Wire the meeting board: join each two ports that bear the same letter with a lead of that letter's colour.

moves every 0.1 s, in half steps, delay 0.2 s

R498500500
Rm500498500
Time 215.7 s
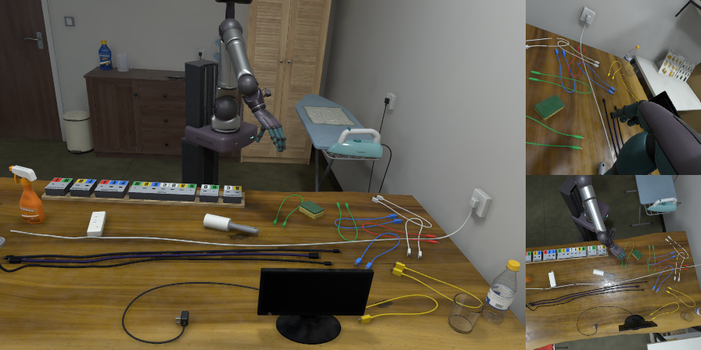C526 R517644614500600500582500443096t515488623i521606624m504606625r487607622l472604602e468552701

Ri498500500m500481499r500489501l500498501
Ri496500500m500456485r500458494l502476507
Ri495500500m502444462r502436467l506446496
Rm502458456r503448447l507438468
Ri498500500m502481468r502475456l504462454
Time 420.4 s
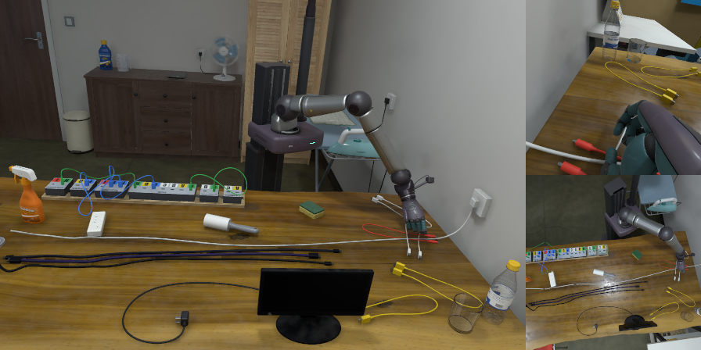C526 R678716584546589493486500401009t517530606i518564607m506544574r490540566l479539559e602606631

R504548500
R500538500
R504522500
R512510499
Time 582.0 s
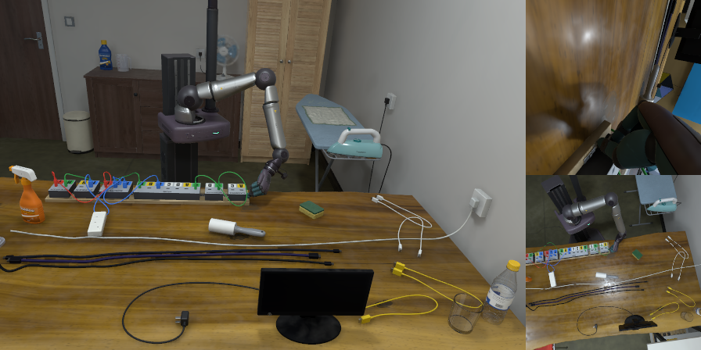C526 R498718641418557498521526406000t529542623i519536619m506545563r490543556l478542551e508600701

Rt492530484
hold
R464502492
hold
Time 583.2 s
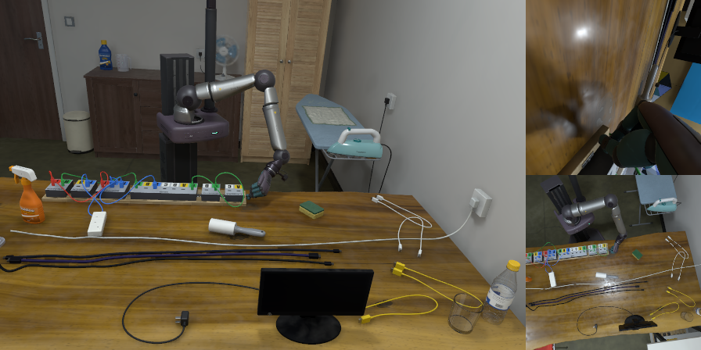C526 R501717639417555497520526406000t529548621i519539621m506545563r490543556l478542551e508602700

R508486502
hold
hold
Rt491518491i502486492m500501498r500501498l500501498
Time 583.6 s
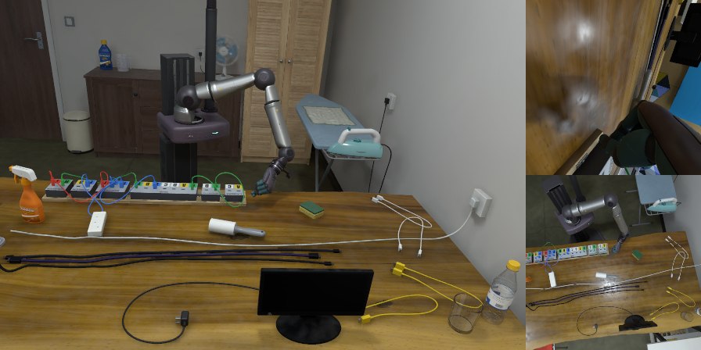C526 R504714639417555497520526406000t529547621i519539621m506545563r490543556l478542551e508600700

Rt495513494i501491495m500501497l500500499
Rt494507497i498501500m500500499l500500499
Rt492489503i495521506m500499503r500499501
Rt492465505i494544506m500500507r500499503l501499502
Rt491447502i492556501m500499507r500498508l501498505
Rt494452499i496541497m500497507r500497508l501498506
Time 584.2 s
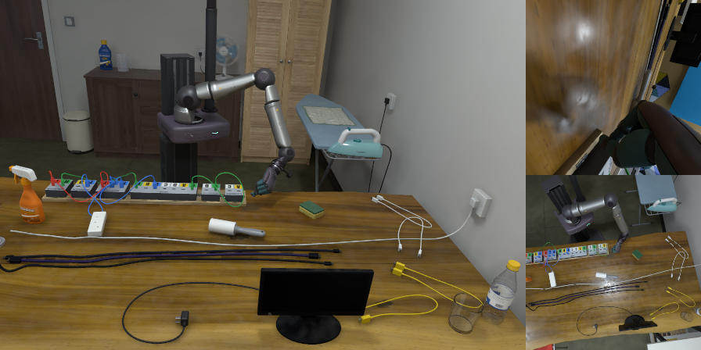C526 R504714639417555497520526406000t527544622i517550625m506545563r490543555l478542550e508600700

Rt495471496i498521496m500499507r500498508l501498507
Rt499488497i502511497m500500506
Rt500495499l500500504
Rt500498500i503504499r500501501
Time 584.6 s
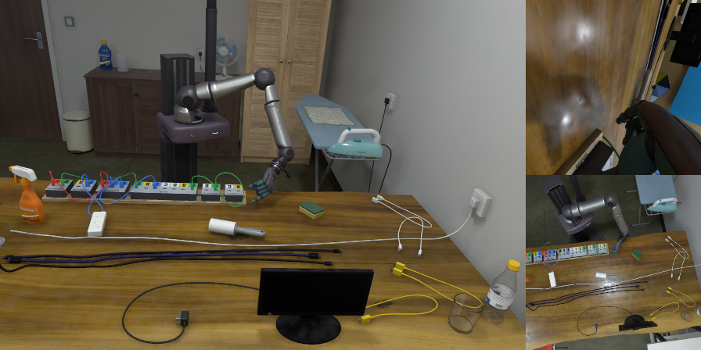C526 R504714639417555497520526406066t518491623i511600625m506543572r490540564l479539557e508600700

Rt498500500l500500501
Rt497500500
hold
hold
Ri501500500
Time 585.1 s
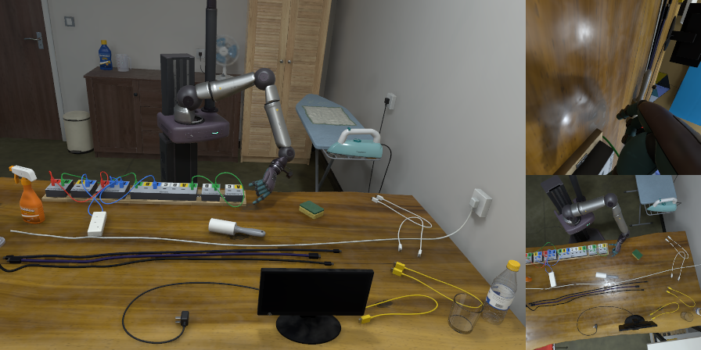C526 R504714639417555497520526406072t515488623i515605623m506544574r490540566l479539560e508600700

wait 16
R498496500t500502501i500498501
R498484500500498500500t500516501i500483499
R500464502502496500500t500517499i500481497
R504424506510492495500i500485493
R509390510518484493500t500508493i501487485
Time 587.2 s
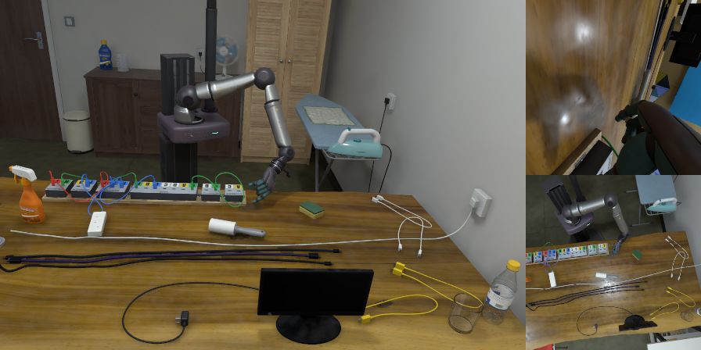C526 R504712639417555497521526406051t515501624i515590623m506544574r490540566l479539560e507598700

R517366513529472486500t500511486i501489487
R523366519539462484500t500510485i501490491
R533386524547456481500t501511489i501491497
R542414530551454479500t501511495i501488499
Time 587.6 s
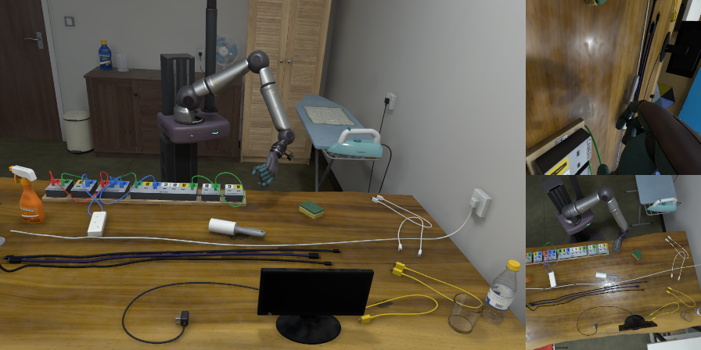C526 R508689642423563493540541418029t516515609i516574608m506544574r490540566l479539560e495575698

R550442533551452479500t501510499i500495500
R554458537551452479500t501510499i501495500
R556470539551452479500t501506500
R558478539553452477500t500497500
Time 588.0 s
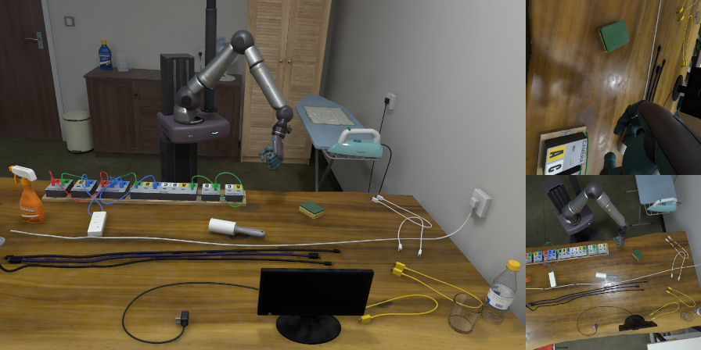C526 R516679647432573493563554445014t517526607i517566608m506544574r490540566l479539560e479559688

R560484537553452477500t500497499i501494498m500500498r500500499l500500498
R562490539553452477500t500501500i500499500m499500500r500499500l501500500
R564496539553452477500
R562504541553452479500t500504500m500500501r500500501l500500501
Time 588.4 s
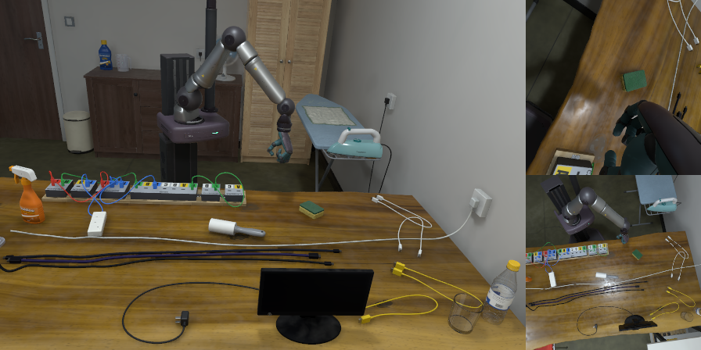C526 R527676654443582499581556484011t517526606i518561607m506544573r490540565l479539559e472557674

R562510539553452479500t500501499i500498499r500501500
R560518539555452479500t500501500i499501500
R560528537555452477500
R558538535553454477500
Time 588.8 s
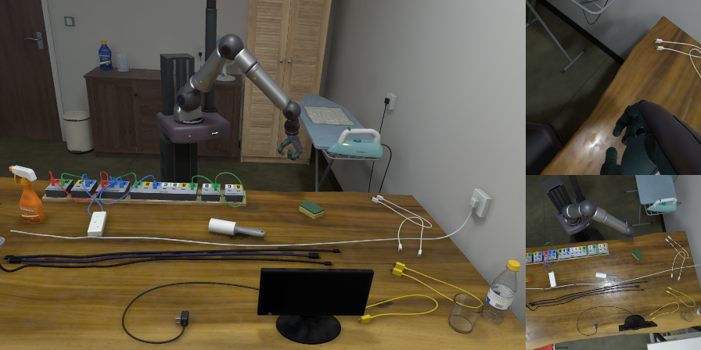C526 R539678661453587510586544526008t517530606i518562607m506544574r490540566l479539560e472566657

R550544529547460481500
R537544524537468486500
R519532515524482491500
R504516508510492495500
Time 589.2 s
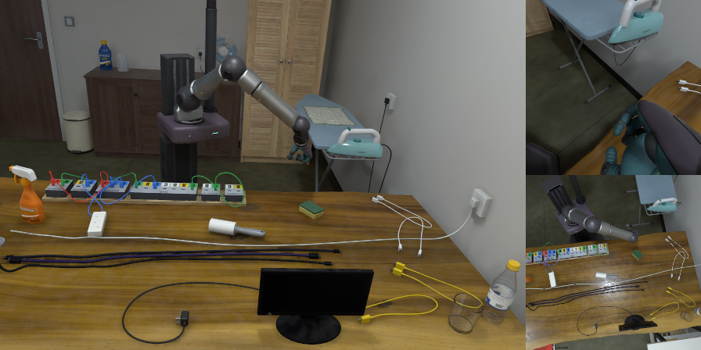C526 R549685667458588524579522557008t517530606i518564607m506544574r490541566l479539560e478585641

hold
hold
hold
R498500500
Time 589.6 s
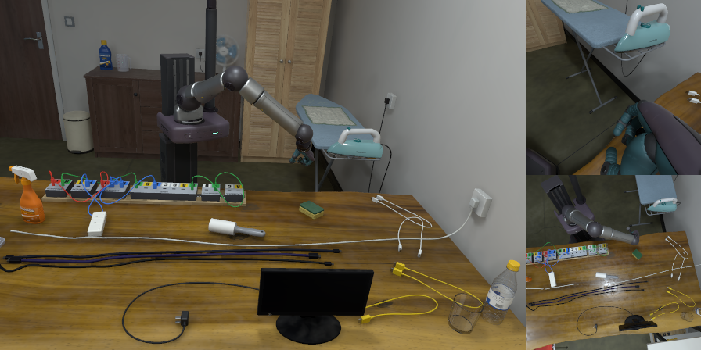C526 R550687668459587526577518561008t517530606i518564607m506544574r490541566l479539560e479588639

hold
B501502500
B505507500
B510514500
B516522499
B522530499
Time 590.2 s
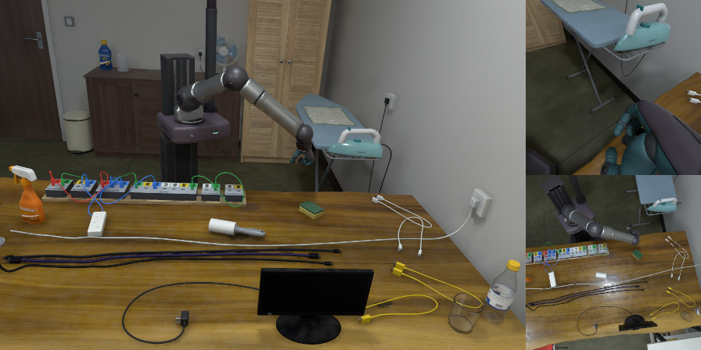C526 R552687668459588526578518561008t517530606i518564607m506544574r490541566l479539560e482589639

B527537499
B531543499
B534547499
B537551499
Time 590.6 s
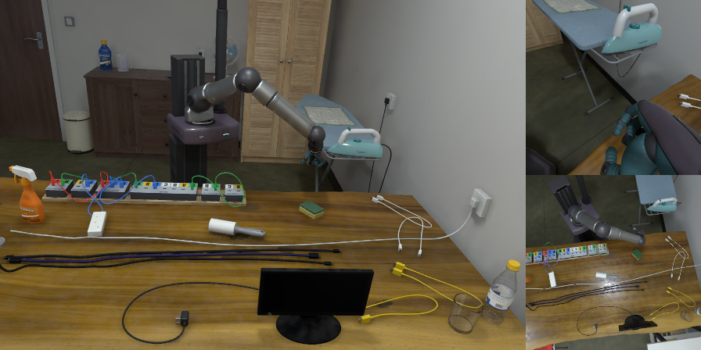C526 R569687666459587526578518560008t517530606i518564607m506544574r490541566l479539560e500589637

B539554499
B541556498
B542557498
B542558499
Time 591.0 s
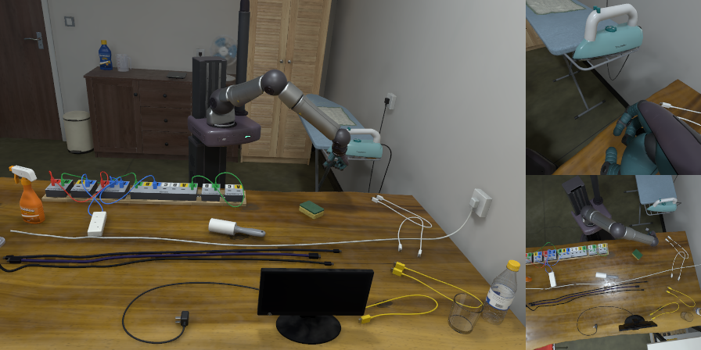C526 R596687663459587527578518560008t517530606i518564607m506544574r490541566l479539560e528589634

B541557499
B540554499
B537551498
B534547499
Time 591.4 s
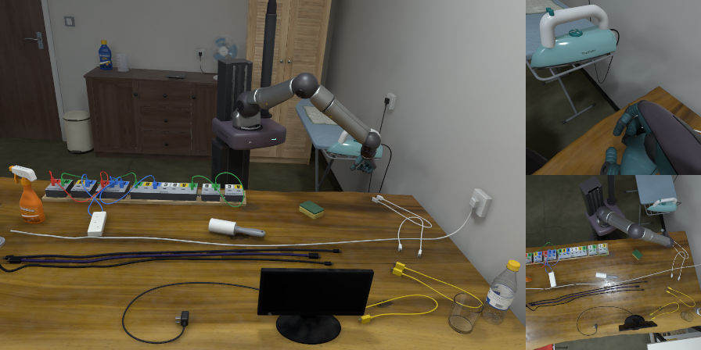C526 R625687659459587527578518560008t517530606i518564607m506544574r490541566l479539560e557589631

B530542499
B526536499
B522529499
B517522499
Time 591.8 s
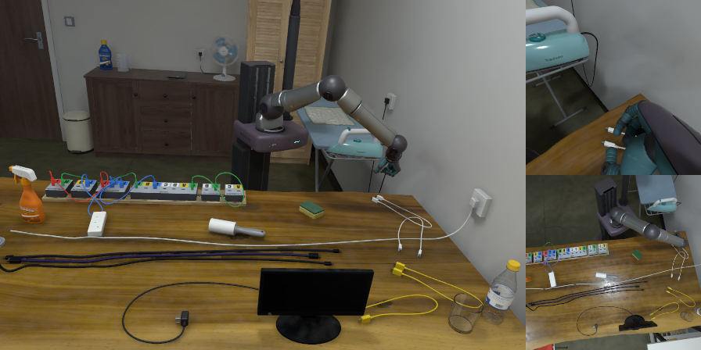C526 R651687656459587527578518560008t517530606i518564607m506544574r490541566l479539560e579588628

B511515500
B505508500
hold
hold
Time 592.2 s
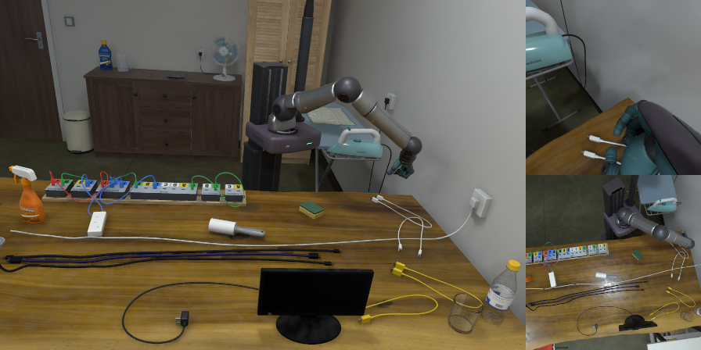C526 R659687654459587527578518559008t517530606i518564607m506544574r490541566l479539560e587588627

hold
hold
R513542511510490495500
R523582521522478491500
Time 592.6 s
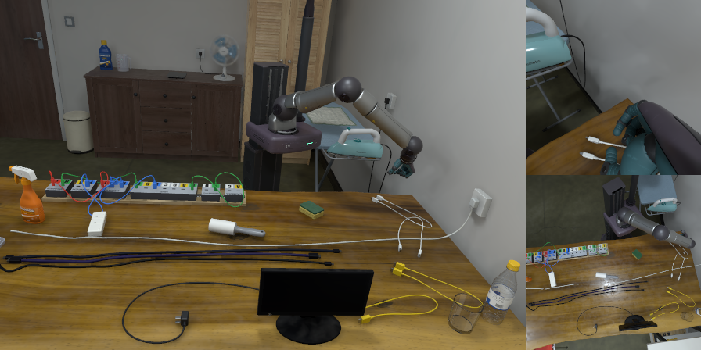C526 R659687654460587527578518559008t517530606i518564607m506544574r490541566l479539560e587589627

R529616526527474489500
R529618524523476489500
R521606523518482491500
R515586519510488495500
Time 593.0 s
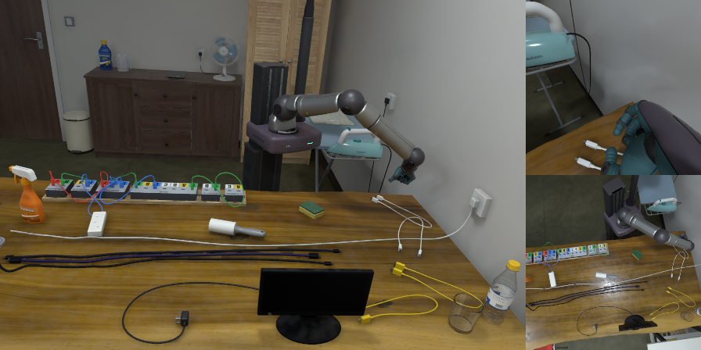C526 R664701658460586532571507570008t517530606i518564607m506544574r490541566l479539560e595610624

R507552514506492498500
R502524506
R498504502500500498500
hold
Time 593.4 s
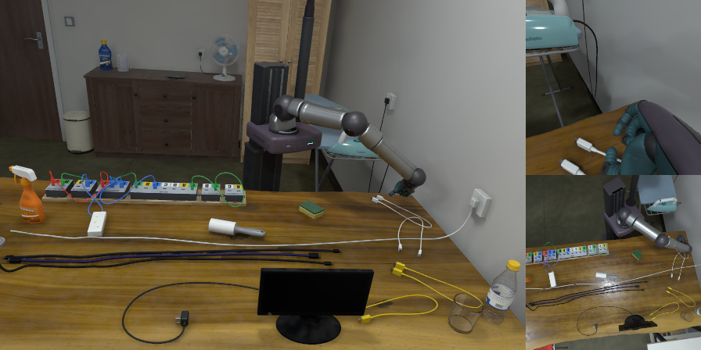C526 R667715661460585535566500575008t517530606i518564607m506544574r490541566l479539560e599623627

hold
hold
R473508519
R450520537
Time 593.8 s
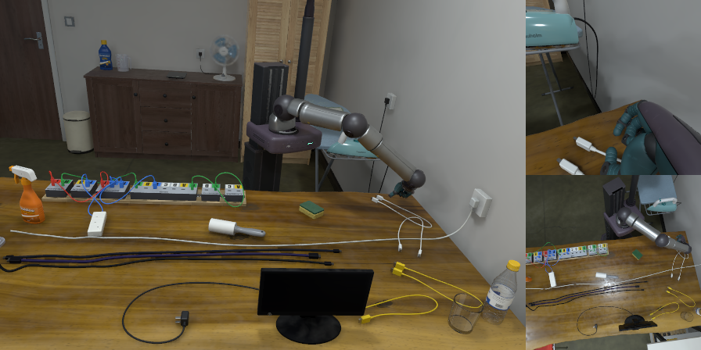C526 R667716661460585535566500575008t517530606i518564607m506544574r490541566l479539560e599623626

R450538537
R469548522500502498500
R488550509
R494540504500502500500
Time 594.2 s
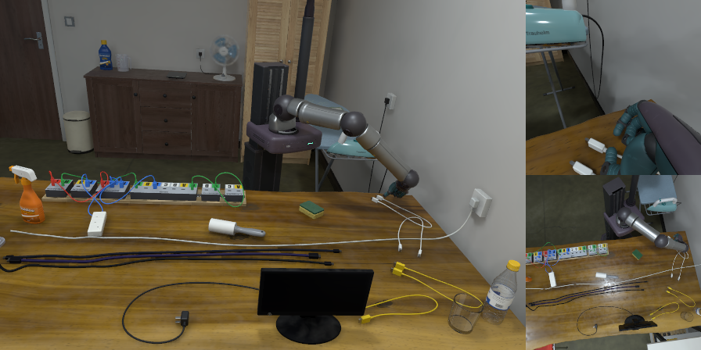C526 R660720666460585535566500575008t517530606i518564607m506544574r490541566l479539560e596622624

R494524506
R491510511
R487502513
R485500513
